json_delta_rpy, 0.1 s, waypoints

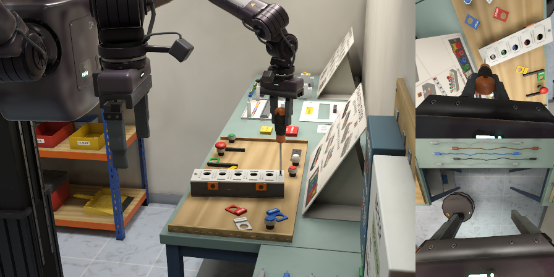R 381 -483 427, 0 0 -100, 0 -100 0, 110. L 595 206 231, 0 0 -100, -88 47 0, 31. Base. Camera 612 -1199 711, -15 92 -35, 99 14 -4

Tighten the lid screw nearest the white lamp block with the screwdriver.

{"right": {"position": {"x": -0.6, "y": -0.1, "z": 0.6}, "rotation": {"roll": -0.1, "pitch": -0.1, "yaw": 0.0}}, "left": {"position": {"x": -2.3, "y": -0.4, "z": 1.5}, "rotation": {"roll": 0.2, "pitch": -0.4, "yaw": 32.8}, "grip": 0.20}, "base": {"forward": 0.1, "left": -0.4, "turn_left": 0.0}}
